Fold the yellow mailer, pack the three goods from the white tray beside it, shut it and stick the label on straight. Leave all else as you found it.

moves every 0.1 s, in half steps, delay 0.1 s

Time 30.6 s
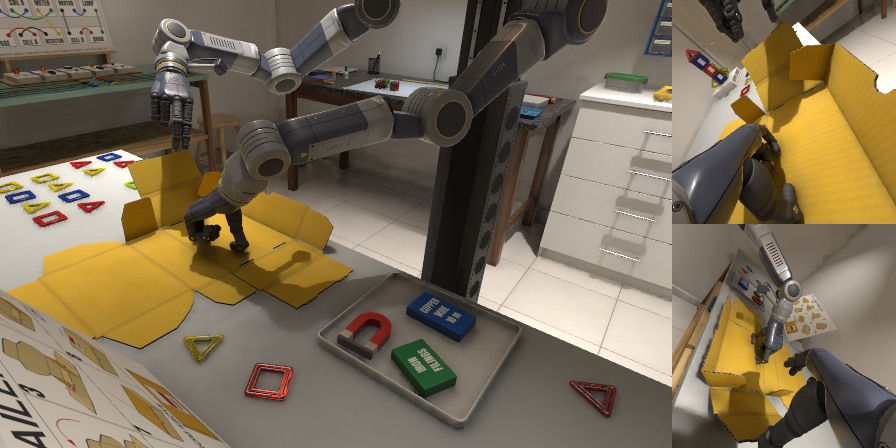C528 R421568457491595470542476412096t516490624i522603625m505600626r490540566l478539560e463546546 L448604416500600499591500459029t516483607i516422607m506456574r490459566l478461560e542545430

Rt499499500
hold
hold
hold
R502492498t500503501i500499500m500499500
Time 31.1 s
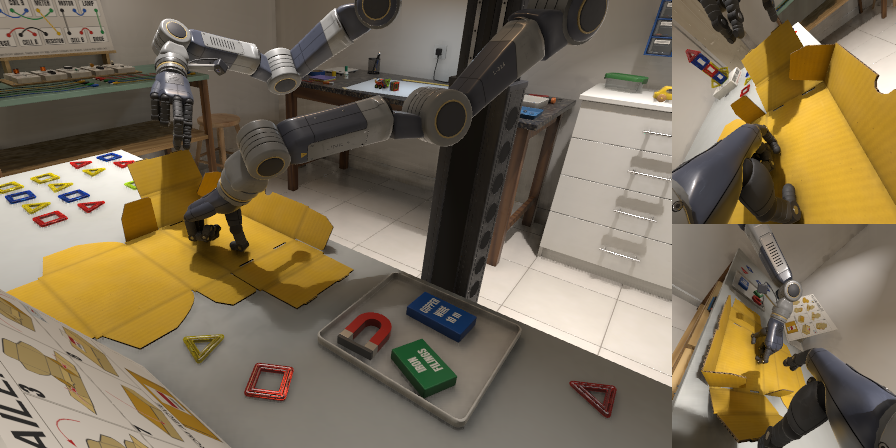C528 R421568457491595470542476412096t515488623i523605625m507606625r490540566l478539560e463546546 L448604416500600499591500460029t516484607i516422607m506456574r490459566l478461560e542545430

R503462495t500507501i500495500m500495500 Lt500502500
R508436490500502500500t500507501i500495500
R516452482505514495500i501499499m500495500
R522486472510528492500m500497500
R527506465510532492500i501504498e502502502
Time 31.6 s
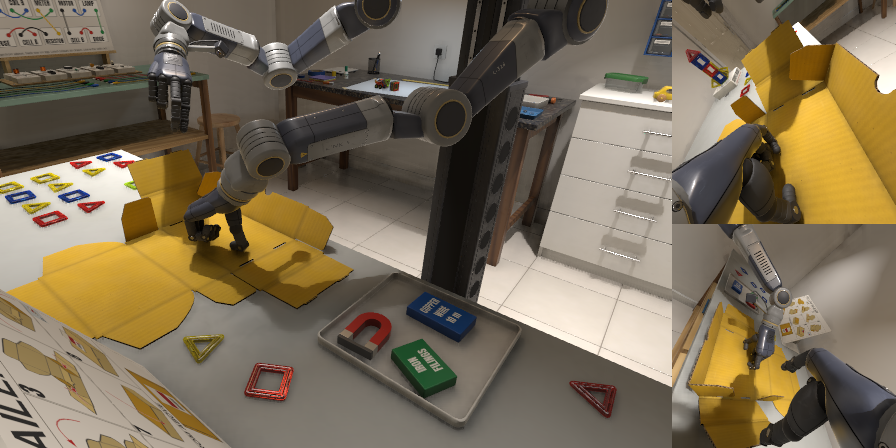C528 R423558455491596472537477410088t515495624i523595627m507601625r490540566l478539560e461542546 L448604416500600499591500460029t516484607i516422607m506456574r490459566l478461560e542545430

R530512462510532492500t500501500i500507498 L517524504
R533514464510534492500t499500500i500504498 L517490504
R533514464510534492500i500505498 L518450500
R533512464510534492500 L515422484497498503500t501500500i500500501
R533512466510534492500 L520424469493496506500t500499500i500499499
